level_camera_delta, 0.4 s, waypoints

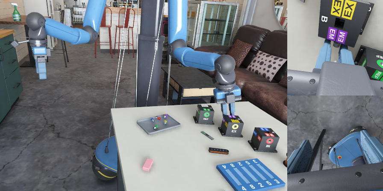R -449 314 925, -1 100 -5, -51 4 86, 94. L 381 408 786, 27 96 0, -96 27 3, 19. Base. Camera 463, 2 40 92, 100 -6 0

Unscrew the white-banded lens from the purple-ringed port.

R500500500 L496502500499501454489 B500500499
